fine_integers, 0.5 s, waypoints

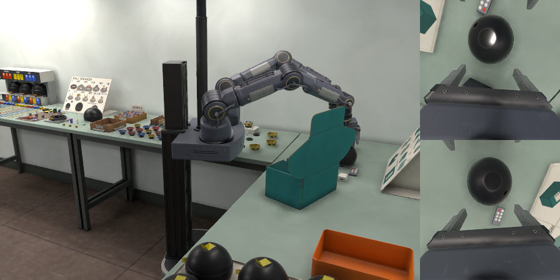R 658 24 910, 13 22 -97, 99 3 14, 110. L 653 161 909, 14 -20 -97, -99 -4 -14, 110. Base. Camera 293 -1768 1475, -15 94 -30, 99 16 -1
65765,2365,91039,-21112,-22156,-3818,11000,65341,16090,90909,21984,-21484,3829,10980,0,0,0

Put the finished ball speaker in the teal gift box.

67531,3323,81224,-21159,-22225,-3761,11000,67036,14733,81171,21875,-21568,3830,10980,0,2,2
